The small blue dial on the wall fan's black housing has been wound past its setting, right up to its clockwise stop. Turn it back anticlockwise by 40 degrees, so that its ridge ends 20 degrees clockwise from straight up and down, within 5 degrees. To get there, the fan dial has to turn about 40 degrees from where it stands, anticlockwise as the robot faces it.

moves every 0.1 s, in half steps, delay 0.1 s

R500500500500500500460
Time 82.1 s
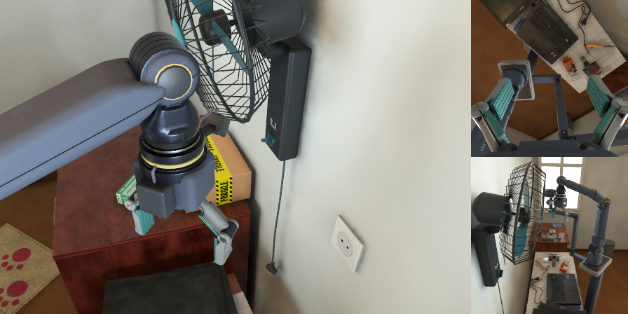C538 R485596328500600500591500457096e423571300

R497508510506506494460
R495518526517514487460
R490524537525518483500
R490526543527520484460
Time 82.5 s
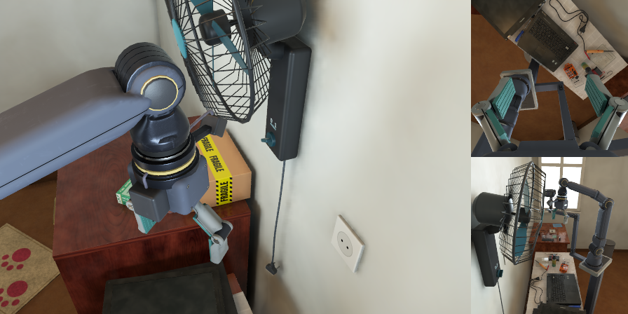C538 R484600333509599510586498450087e417571296

R489526549529520486460
R487526551531520486460
R487528555533518488461
R487526557533516490500
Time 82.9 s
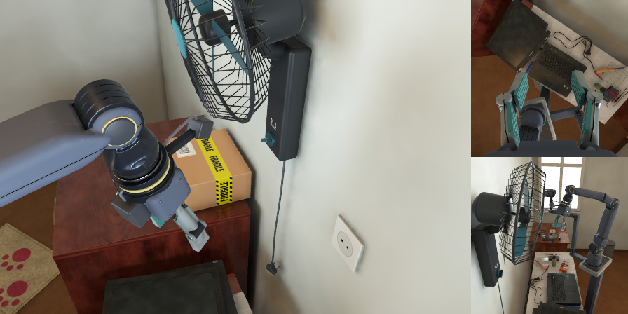C538 R482606344522593530578502437051e407572290

R487526561533516492500
R486526563535516492500
R488526563534516494500
R488526565534516494500
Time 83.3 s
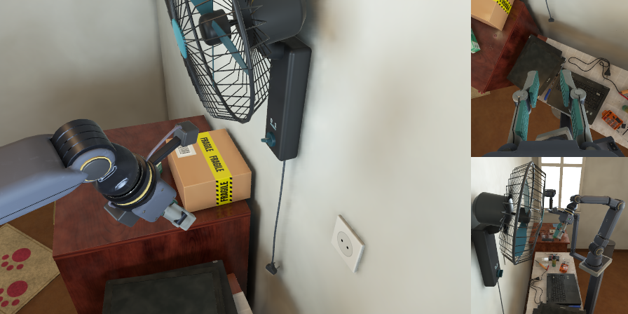C538 R479612358532581549570515430030e401574286

R490526570536516494500
R492524570536514494500
R494522570534514496500
R496522570534514496500
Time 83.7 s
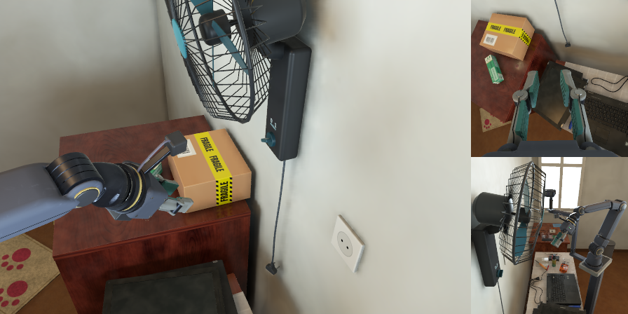C538 R477617373542565564562531428030e400575285

R498522572536514494500
R500522570536514494500
R504522570534514496500
R506520568534514496500
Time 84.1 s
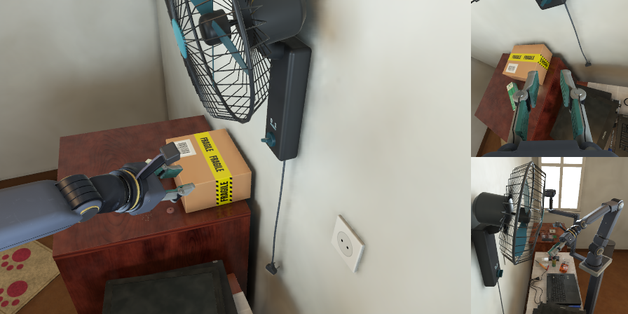C538 R477622389551544573555548432030e407572290

R510518569534516494500
R514518569532518494500
R518516565532518494500
R520514563530520494500
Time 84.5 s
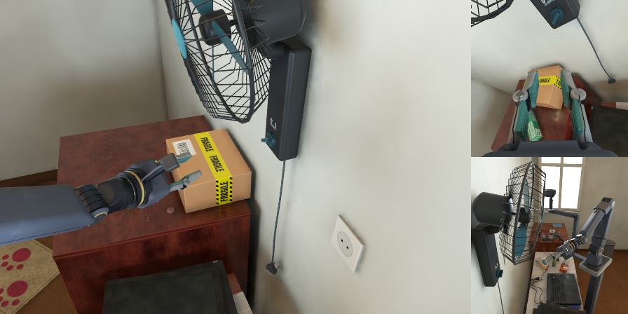C538 R480626403563523574549562439030e421571304

R527512562528524496500
R533512556528526498500
R539512552526528499500
R543510549524530499500e533534590
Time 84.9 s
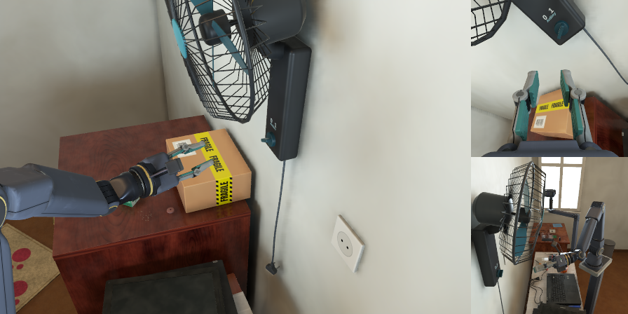C538 R487629416577507563538574445030e434575325

R550508545522530501500
R554506541520530503500
R562506536520532505500
R566504532520532505500
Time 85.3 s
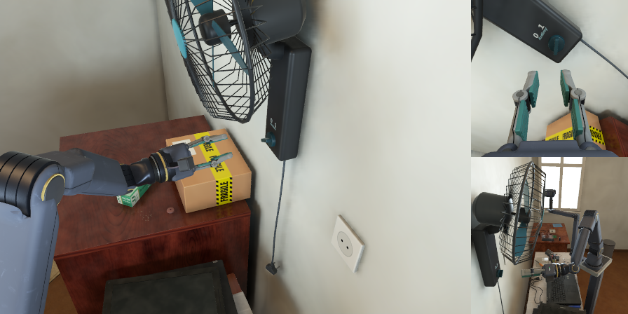C538 R499631425590501543524583450030e439585342

R551502521514522505500
R524500509506508502500
hold
hold
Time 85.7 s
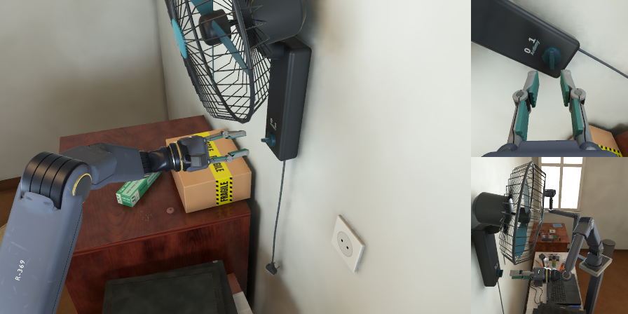C538 R506631428594500534517587453030e442589348

R504498500
R524500503
R546502507
R550502507
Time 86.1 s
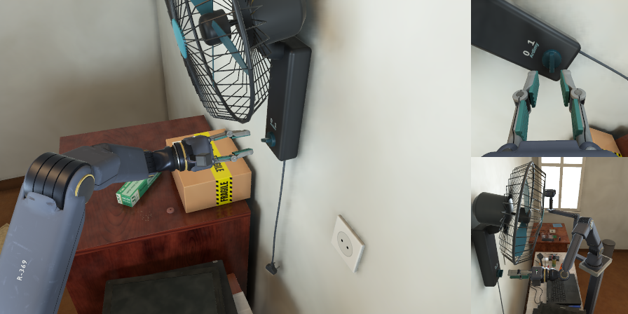C538 R512631429594500534517587453030e444591348

R544502508
R534502508
R520500505
R508500502
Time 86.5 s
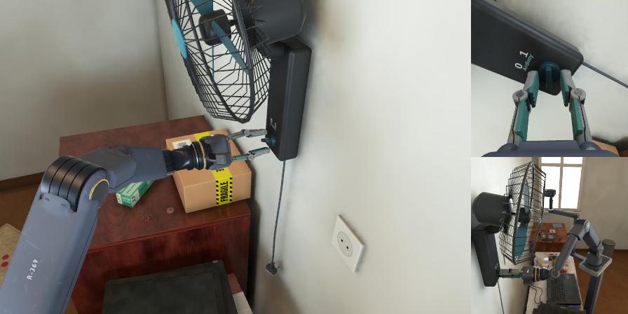C538 R519631431594500534517587453030e447593350

hold
hold
R500500500500500500470
hold
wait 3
